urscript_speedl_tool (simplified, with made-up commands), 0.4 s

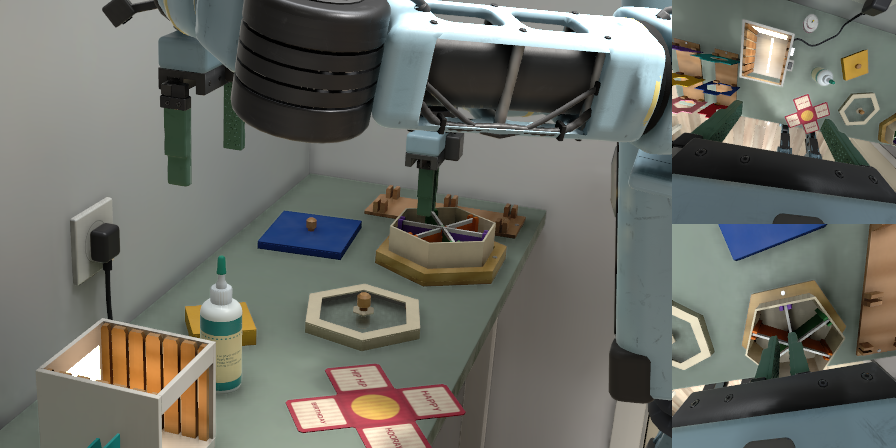R 157 573 1541, 1 100 -1, 31 0 95, 14. L -108 337 1023, 0 100 0, 33 0 94, 110. Base. Camera 661, 2 37 93, 100 -4 0

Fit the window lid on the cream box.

right: speedl(in_tool([0.021, -0.200, -0.025, 0.00, 0.01, -0.43]), a=5)
right: rq_move(224)
left: speedl(in_tool([0.000, 0.000, 0.000, 0.00, 0.00, 0.00]), a=5)
left: rq_move(0)
set_base([0.000, 0.000, 0.000])
